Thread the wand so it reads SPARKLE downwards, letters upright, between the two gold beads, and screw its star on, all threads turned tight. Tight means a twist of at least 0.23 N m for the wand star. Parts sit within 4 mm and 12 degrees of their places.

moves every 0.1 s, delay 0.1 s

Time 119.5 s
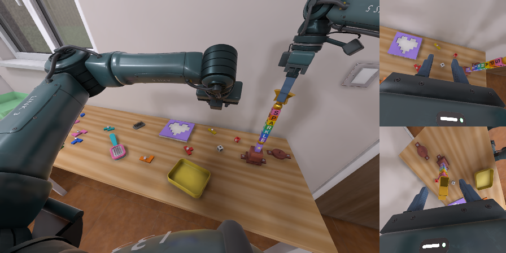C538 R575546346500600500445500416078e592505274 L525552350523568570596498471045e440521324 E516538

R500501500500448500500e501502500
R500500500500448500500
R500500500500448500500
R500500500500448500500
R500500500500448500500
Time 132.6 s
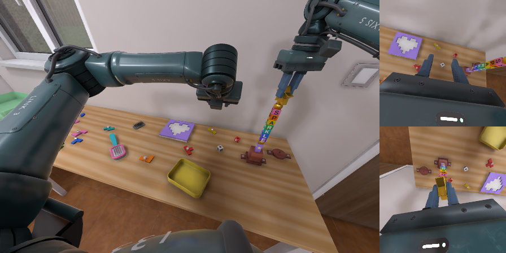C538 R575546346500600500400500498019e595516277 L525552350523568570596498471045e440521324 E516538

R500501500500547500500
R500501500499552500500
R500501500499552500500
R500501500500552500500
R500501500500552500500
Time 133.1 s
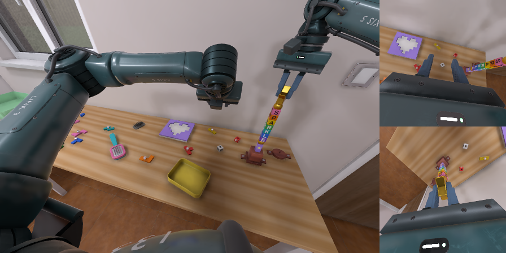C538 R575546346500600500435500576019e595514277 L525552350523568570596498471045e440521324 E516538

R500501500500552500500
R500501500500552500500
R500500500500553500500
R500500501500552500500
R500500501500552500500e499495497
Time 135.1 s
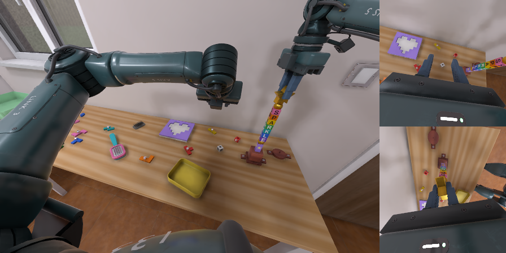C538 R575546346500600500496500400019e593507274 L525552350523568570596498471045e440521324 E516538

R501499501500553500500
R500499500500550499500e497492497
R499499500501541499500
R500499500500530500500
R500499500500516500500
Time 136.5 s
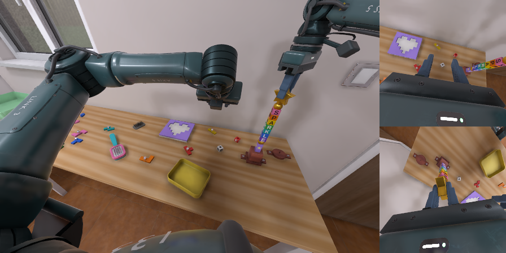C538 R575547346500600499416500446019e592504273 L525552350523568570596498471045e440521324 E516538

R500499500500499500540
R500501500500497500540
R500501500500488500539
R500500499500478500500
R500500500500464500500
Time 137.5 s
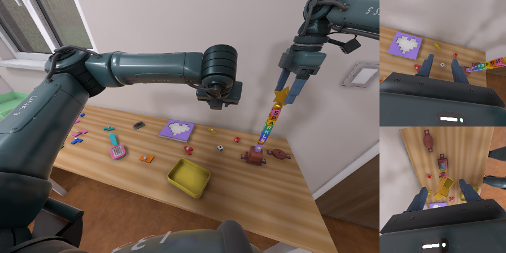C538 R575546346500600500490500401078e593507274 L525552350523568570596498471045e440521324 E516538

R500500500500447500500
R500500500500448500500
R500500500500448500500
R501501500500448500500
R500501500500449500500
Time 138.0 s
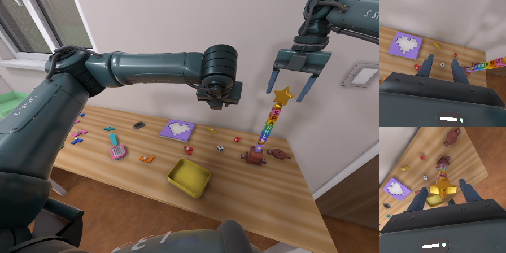C538 R575546346500600500577500436078e594510275 L525552350523568570596498471045e440521324 E516538

R500500500500449500500
R500500500500447500500e499500501
R500500500500448500500
R500500500500448500500
R500500500500447500500
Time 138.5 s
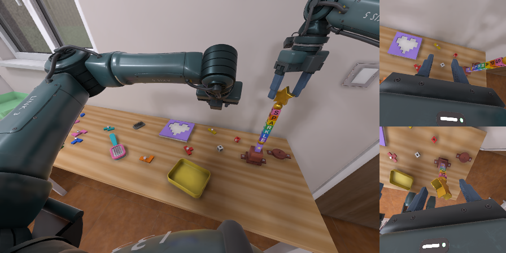C538 R575546346500600500596500527078e594511275 L525552350523568570596498471045e440521324 E516538

R501500500500448500500
R500500500500448501500
R500500500500448500500
R500500500500448500500
R500500500500448500500
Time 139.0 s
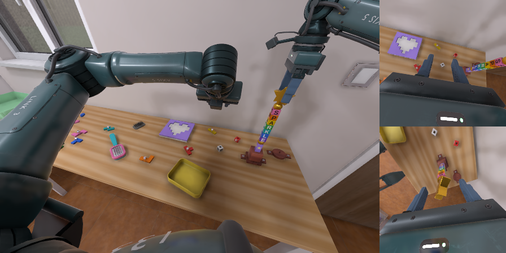C538 R575546346500600500532500595078e595513276 L525552350523568570596498471045e440521324 E516538

R500500500500448500500
R500500500500447500500
R500500500500448500500
R500501500500448500500
R500501500500448500460
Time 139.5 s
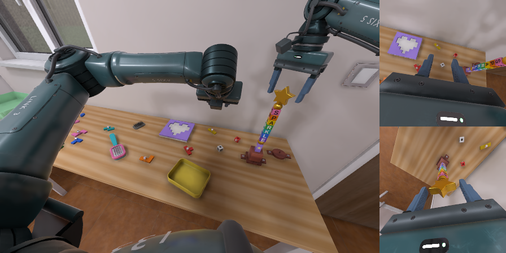C538 R575546346500600500439500579078e595515277 L525552350523568570596498471045e440521324 E516538

R500500500500448500460
R500500500500450500460
R500500500500459500500
R500500500500470500500
R500500499499484500500
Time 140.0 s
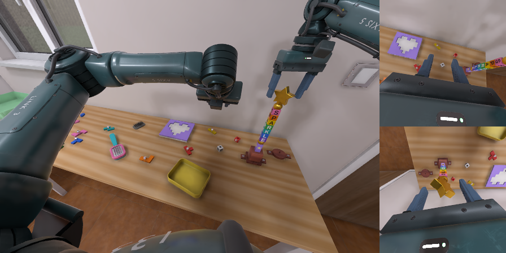C538 R575546346500600500400500501078e595516277 L525552350523568570596498471045e440521324 E516538

R500500499499495500460
R500500500500500500460
R500500501500500500462
R500500500500500500500
hold
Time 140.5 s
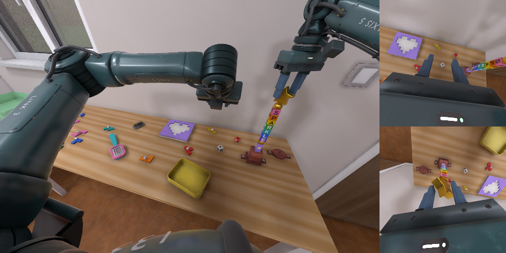C538 R575546346500600500401500487031e595516278 L525552350523568570596498471045e440521324 E516538

hold
hold
hold
R500500500500500500495
R500501500
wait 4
R500501501500511500500
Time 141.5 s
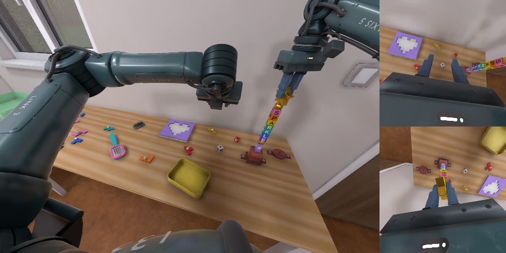C538 R575546346500600500401500487019e595516277 L525552350523568570596498471045e440521324 E516538

R500501501500524500500e500496498
R500501500500539500500
R500501500500549500500
R501501501500553500500e499492496
R500501501500554500500
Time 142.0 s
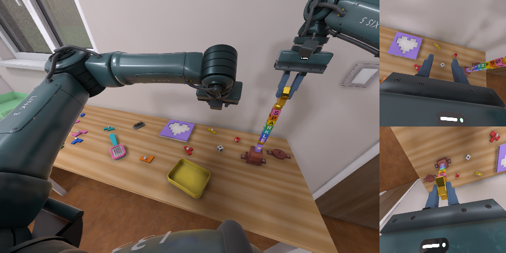C538 R575546346500600500412500547019e595515277 L525552350523568570596498471045e440521324 E516538

R500501500500554499500
R500501500500554499500
R501501500500555499500
R501501501500554500500
R501500501500554499500e498494498
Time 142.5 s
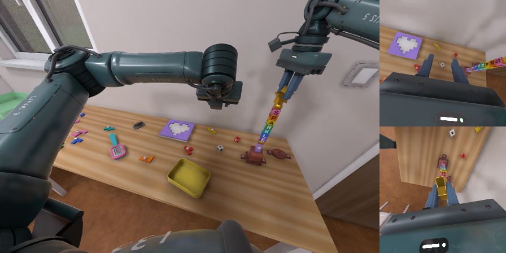C538 R575546346499600500494500600019e595512276 L525552350523568570596498471045e440521324 E516538

R500500500500554499500
R500500500500554499500
R500500500500554499500
R500500500500555500500
R500500500500554500500
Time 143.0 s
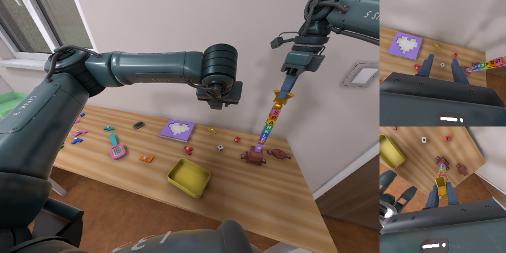C538 R575546346500600500581500559019e594510275 L525552350523568570596498471045e440521324 E516538

R500500500500554500500e497493498
R500500501500552500500
R500500501500543500500
R500500500500531500500
R500500500500517500500
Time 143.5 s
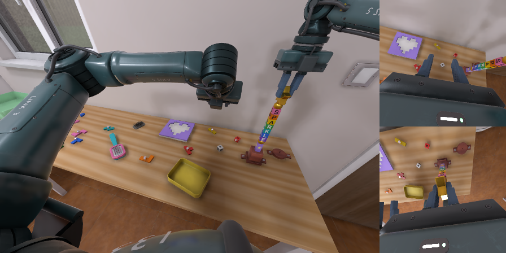C538 R575546346500600500596500474019e593507274 L525552350523568570596498471045e440521324 E516538

hold
hold
R500500500500500500500
R500500500500502500500
R500500500500511500500
R500500500500522500500
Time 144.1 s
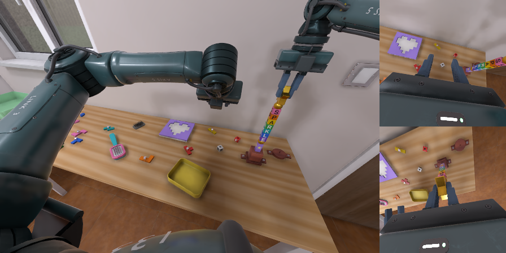C538 R575546346500600500593500463019e593507274 L525552350523568570596498471045e440521324 E516538

R500500500500536500500
R499500500500547500500
R499500500500552500500
R500500500500552500500
R500500501500553500500e496493498
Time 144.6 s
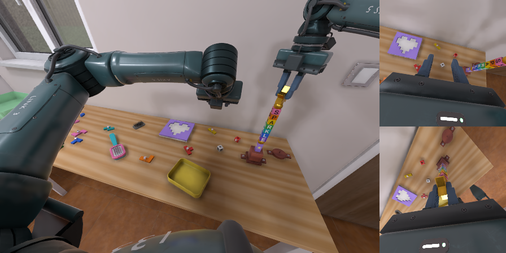C538 R575546346500600500548500412019e592505274 L525552350523568570596498471045e440521324 E516538

R500499501500551500500
R500499500501541500500
R500499500501530500500
R500499501501517501500
R500499501
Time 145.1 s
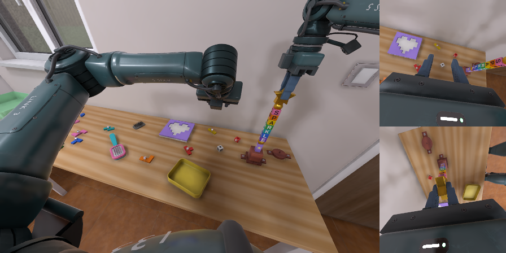C538 R575547346501600499469500405019e591503273 L525552350523568570596498471045e440521324 E516538

hold
hold
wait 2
R499498501
hold
hold
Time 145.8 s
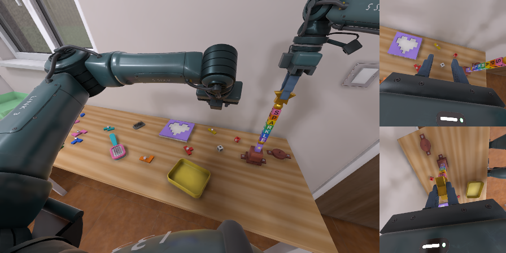C538 R575547346500600499464499407019e591503273 L525552350523568570596498471045e440521324 E516538

hold
R500499501501509500500
R500499501501519500500
R500499501501530500500
R500499500501537500500
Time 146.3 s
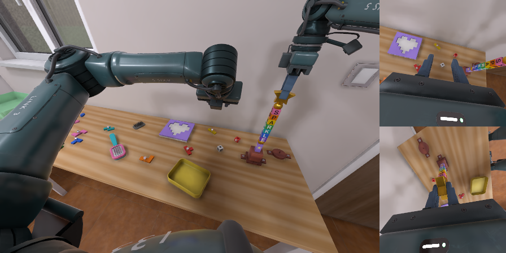C538 R575546346501600499448499415019e590503273 L525552350523568570596498471045e440521324 E516538

R500499500501534500500
R500499501501525500500
R500499501501513501500
hold
R500499500501501500500
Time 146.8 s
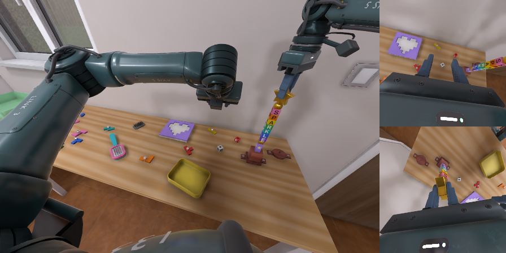C538 R575547346500600499416500446019e589502273 L525552350523568570596498471045e440521324 E516538

hold
hold
R500499501501500501540
R500499501501500501540
R500500500501499500540
R500500500500497500540
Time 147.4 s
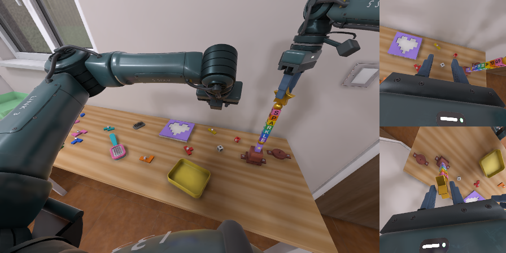C538 R575546346500600500416500446038e589501273 L525552350523568570596498471045e440521324 E516538

R500500500500488500535
R499501500500477500500
R500501500500464500500
R501501500500454499500
R500500500500449500500e501502500
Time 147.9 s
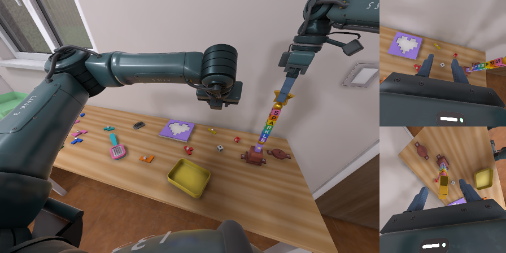C538 R575546346500600500446500416078e590502273 L525552350523568570596498471045e440521324 E516538

R500500500500448500500
R500500500500448500500
R500500500500448500500
R500500500500447500500
R500500500501447500500
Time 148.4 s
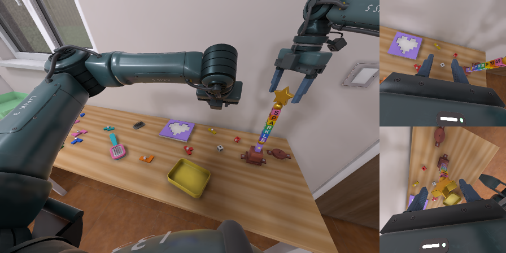C538 R575546346500600500538500408078e592505274 L525552350523568570596498471045e440521324 E516538

R500501500500448500500
R501501500500448500500
R500500500500447500500
R500500499500448500460
R500500500500448500460
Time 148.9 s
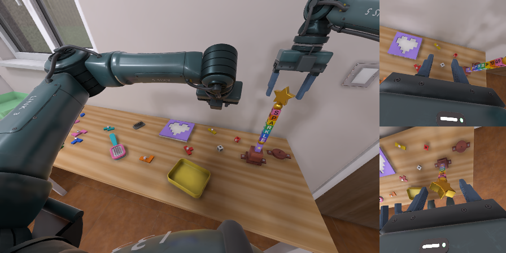C538 R575546346500600500598500481078e593508274 L525552350523568570596498471045e440521324 E516538

R500500500500449500460
R500500500500459500460
R500500500500470500460
R500500500500484500467
hold
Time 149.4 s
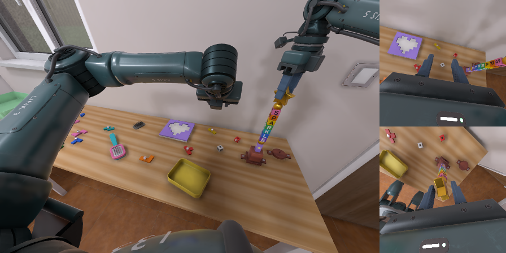C538 R575546346500600500585500552035e594510275 L525552350523568570596498471045e440521324 E516538

hold
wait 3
R500500500500500500495
R500500500500501500500
R500500500500508500500
R500500500500518500500e499495498
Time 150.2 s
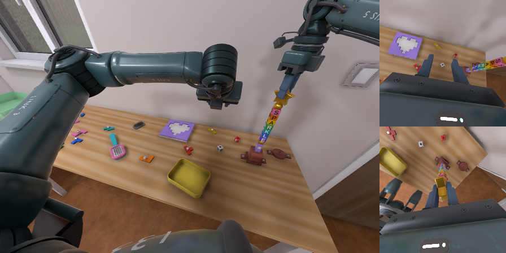C538 R575546346500600500585500552019e594510275 L525552350523568570596498471045e440521324 E516538

R500500500500529500500
R500500500500538500500
R500500500500542500500
R500500501500541500500
R500500501500533500500
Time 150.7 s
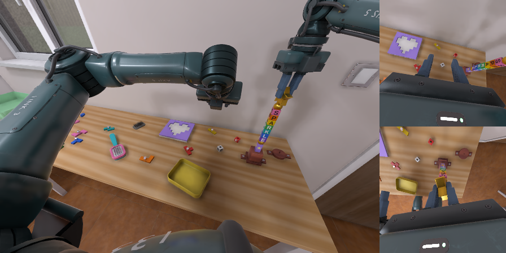C538 R575546346500600500600500494019e594508274 L525552350523568570596498471045e440521324 E516538

R500500500501525500500
R500500500501515500500
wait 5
R501500501
hold
hold
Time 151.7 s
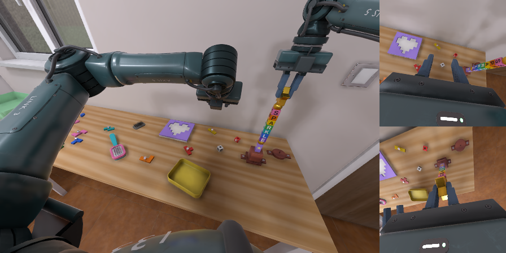C538 R575546346500600500594500466019e593507274 L525552350523568570596498471045e440521324 E516538

R500501501501502500512
hold
hold
hold
R500498500500500500518
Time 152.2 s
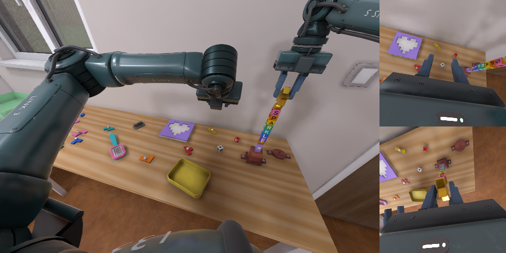C538 R575547346500600500594500465031e593508274 L525552350523568570596498471045e440521324 E516538

R500492500
R500484499
R499474497
R499468493
R497474479
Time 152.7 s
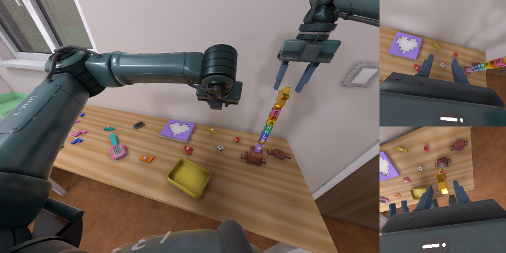C538 R575538345500600500594500465049e591505274 L525552350523568570596498471045e440521324 E516538

R496486463
R496495454e534489464
R495499452e532492463
R496500451e529496464
R501500453e527500466
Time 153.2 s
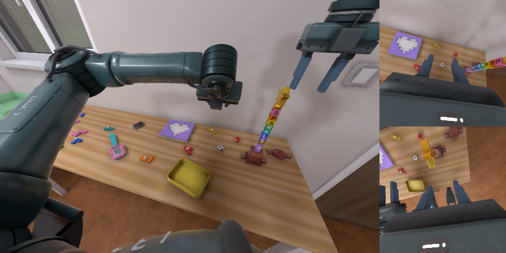C538 R573533324501600501594500465049e602499260 L525552350523568570596498471045e440521324 E516538

R512501459e525504468
R520501468e523507472
R521501480e517507480
R516500490e510505488
R509501496e504503494
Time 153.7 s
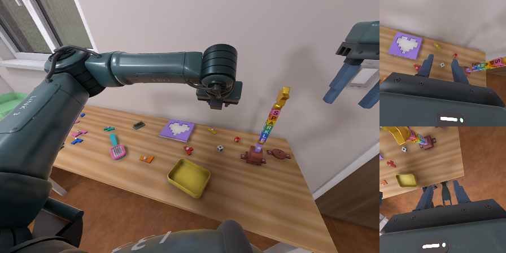C538 R580533307500600501594500465049e614501244 L525552350523568570596498471045e439521324 E516538

hold
R500500500
hold
hold
R500500500
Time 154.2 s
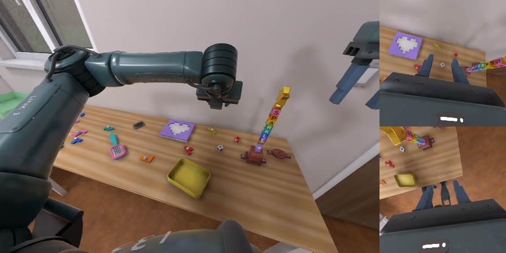C538 R582533306500600500594500465049e615501243 L525552350523568570596498471045e440521324 E516538

hold
hold
hold
hold
hold
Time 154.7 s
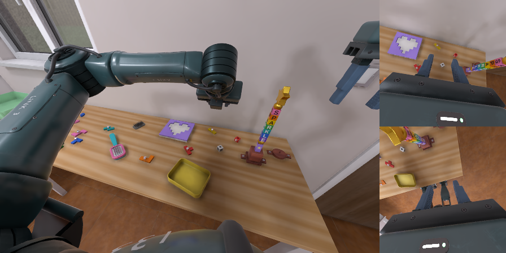C538 R582533306500600500594500465049e615501243 L525552350523568570596498471045e440521324 E516538

done
